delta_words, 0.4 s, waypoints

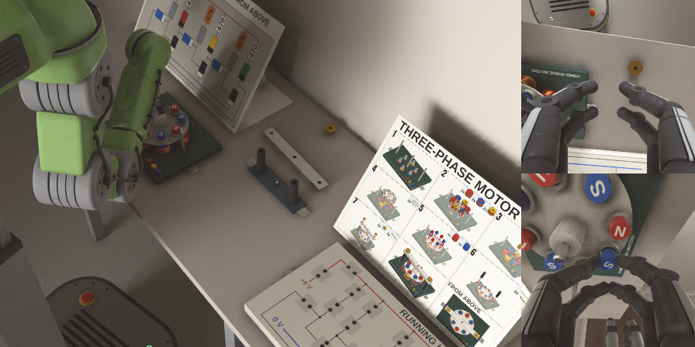R -300 1142 1185, -27 94 22, -67 -2 -74, 14, tips 18 -14 146, 18 16 146, -18 6 142, -18 -6 143. L -411 1115 1261, 0 100 0, -69 0 72, 24, tips 18 20 147, 18 -20 147, -18 -20 147, -18 20 146. Base. Camera 2005, 0 75 66, 100 0 0

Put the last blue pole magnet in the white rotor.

R down 8 tipaway 0 close 13t500514494i500481491m500492496r500508496 L right 1 tipaway 0i500500500m500500500r500500500 B500501500
